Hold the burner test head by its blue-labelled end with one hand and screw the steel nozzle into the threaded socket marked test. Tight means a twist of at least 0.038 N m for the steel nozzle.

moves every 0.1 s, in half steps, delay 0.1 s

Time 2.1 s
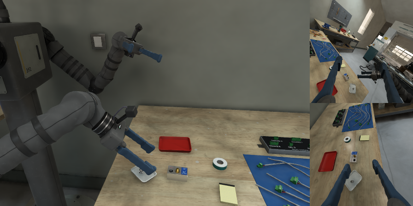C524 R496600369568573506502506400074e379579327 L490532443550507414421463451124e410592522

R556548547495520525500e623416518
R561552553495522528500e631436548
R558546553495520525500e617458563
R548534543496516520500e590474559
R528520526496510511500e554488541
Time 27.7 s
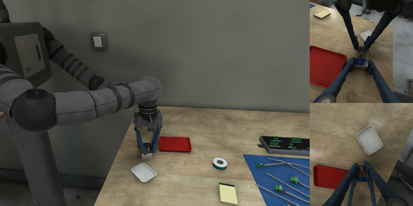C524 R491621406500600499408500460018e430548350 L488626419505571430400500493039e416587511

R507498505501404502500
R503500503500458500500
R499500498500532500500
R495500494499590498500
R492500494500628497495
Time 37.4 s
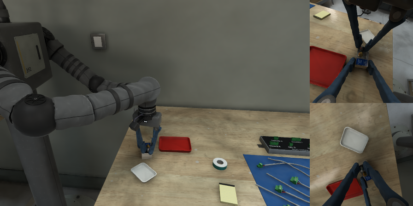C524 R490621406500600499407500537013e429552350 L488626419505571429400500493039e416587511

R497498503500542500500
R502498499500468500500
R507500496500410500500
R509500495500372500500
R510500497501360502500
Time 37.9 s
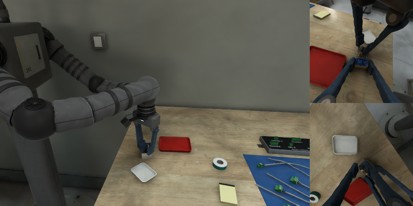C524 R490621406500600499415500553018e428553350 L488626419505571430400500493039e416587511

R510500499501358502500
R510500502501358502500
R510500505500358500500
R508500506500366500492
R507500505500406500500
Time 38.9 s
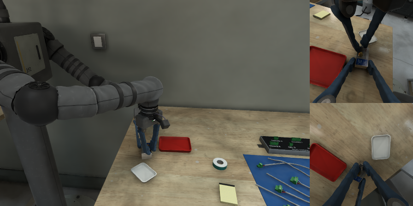C524 R492621406500600500424500435013e431544351 L488626419505571430400500493039e416587511

R490500498500642500500
R490500501500642500500
R490500503499642498500
R490500503499634498510
R493500504500596500505
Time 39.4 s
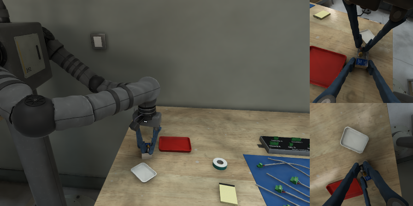C524 R490621406500600499407500536013e428552350 L488626419505571430400500493039e416587511

R497500503501552502500
hold
R500500500500504500500
hold
hold
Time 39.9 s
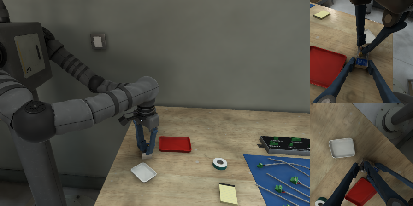C524 R489621406500600500431500573018e428555350 L488626419505571430400500493039e416587511

hold
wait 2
R503500497500452500500
R507500496500402500500
R510500497500368500500
R510500497501360502500
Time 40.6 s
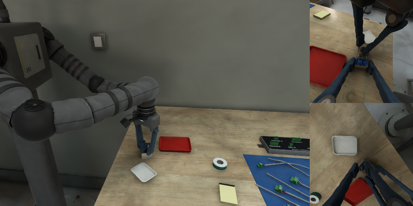C524 R490621406500600499415500553018e428553350 L488626419505571430400500493039e416587511

R510498499501358502500
R511498501500358500500
R510500505500358500500
R508500506500366500492
R507500505500404500500
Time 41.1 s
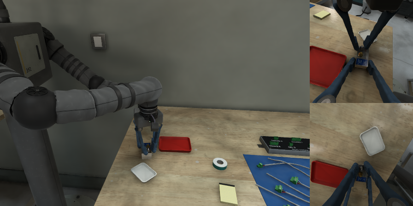C524 R492621406500600500413500450018e431546350 L488626419505571430400500493039e416587511

R503500503500458500500
R499500498500532500500
R495500494500590500500
R492500494500626500495
R490500495500638500500
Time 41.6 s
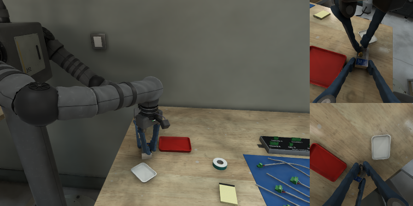C524 R492621406500600500424500435013e431545351 L488626419505571429400500493039e416587511

R490500498500642500500
R490498501500642500500
R489498502500642500500
R490498503500634500510
R493500504500596500505
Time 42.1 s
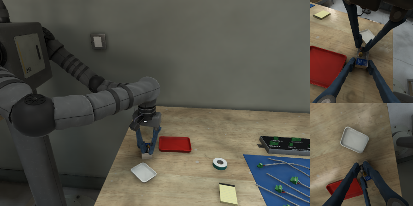C524 R490621406500600500407500536013e428551349 L488626419505571430400500493039e416586511

R497500503500544500500
R502500499500470500500
R506498498501410502500
R510500497501372502500
R511500498501360502500
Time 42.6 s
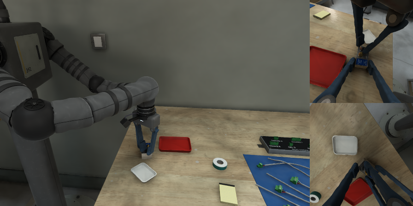C524 R489621406500600499415501553018e428553350 L488626419505571430400500493039e416587511

R510500499500358500500
R510500502500358500500
R510500505500358500500
R510500505500366500492
R507500505500404500500
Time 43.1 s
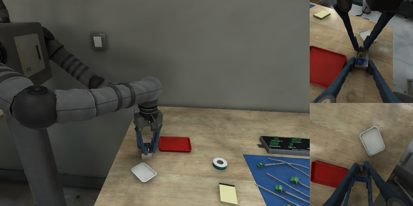C524 R492621406500600500413500450018e431545350 L488626419505571430400500493039e416587511

R501500502500456500500
R497500497500532500500
R493498495500590500495
R492498494500628500500
R490498495500640500500e486536493
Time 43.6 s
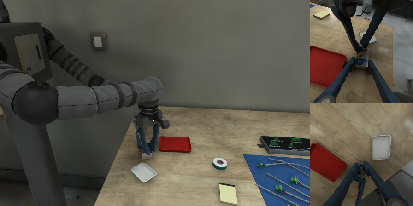C524 R492621406500600500424500435013e431544350 L488626419505571429400500493039e416587511

R490498498500642500500
R489500499500642500500
R490498503500642500500
R491498505500634500510
R494498505500596500505
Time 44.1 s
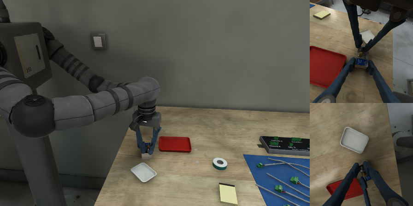C524 R490621406500600500404500526013e428552349 L488626419505571429400500493039e416587511

R497498503500542500500
R502498499500468500500
R506498495501410502500
R509500495501372502500
R510502497501360502500
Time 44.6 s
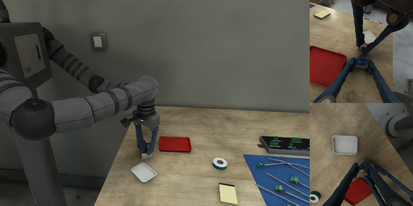C524 R490621406500600499415501553018e428553350 L488626419505571430400500493039e416587511

R511500501500358500500
R510500502500358500500
R510500505500358500500
R510500505500366500492
R507500505500404500500
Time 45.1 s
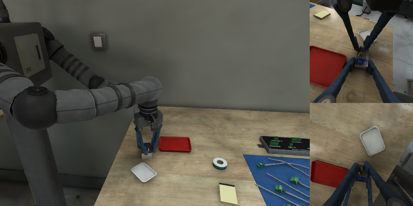C524 R492621406500600499413500450018e431546350 L488626419505571430400500493039e416587511

R503500503500458500500
R497500497500532500500
R493500495500590500495
R492500494500628500500
R490498495500640500500
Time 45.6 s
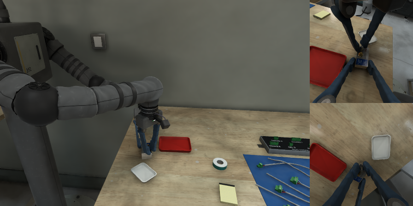C524 R492621406500600499424500435013e431544351 L488626419505571430400500493039e416587511

R490498498500642500500
R489498499500642500500
R490500503500642500500
R491500505500634500510
R494500505500596500505
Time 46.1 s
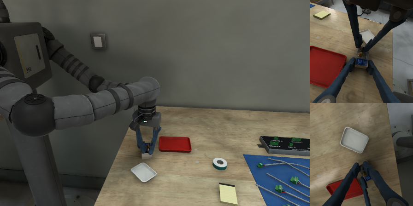C524 R490621406500600499407500537013e428551349 L488626419505571429400500493039e416587511

R497498503500550500500
hold
R500498500500504500500
hold
hold
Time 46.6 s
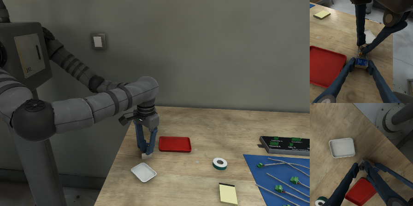C524 R489621406500600499431500572018e428554350 L488626419505571430400500493039e416587511

hold
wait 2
R503502497500452500500
R506502495500402500500
R509500495501368502500
R510498497501360502500
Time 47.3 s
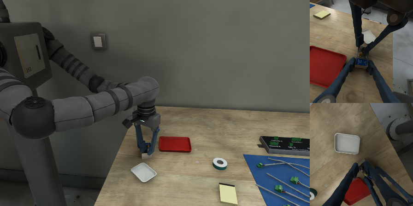C524 R490621406500600499410500544018e428552350 L488626419505571430400500493039e416587511

R511500501501358502500
R510500502500358500500
R510500505500358500500
R508498506500366500492
R507500505500404500500
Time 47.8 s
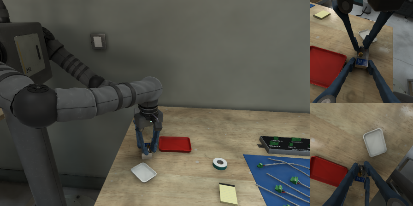C524 R492621406500600499419500441018e431545350 L488626419505571430400500493039e416587511

R503500503500458500500
R497500497500532500500
R493500495500590500500
R490500495500626500500
R490500495500640500496
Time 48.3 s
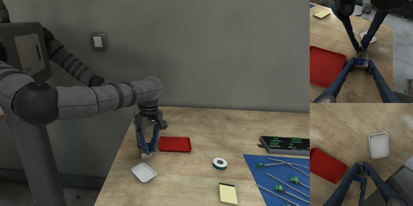C524 R492621406500600499424499435013e431544351 L488626419505571430400500493039e416587511

R490500498500642500500
R490500501500642500500e487540498
R490500503500642500500
R491500505500634500510
R493500504500596500506
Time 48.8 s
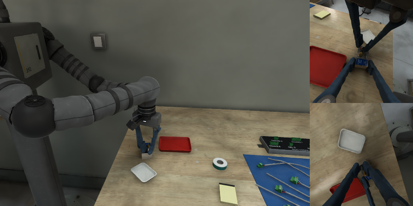C524 R490621406500600500411500546012e428551350 L488626419505571429400500493039e416587511

R497500503500542500500
R502502499500468500500
R507500496500410500500
R509500495500374500500
R510500497501360502500
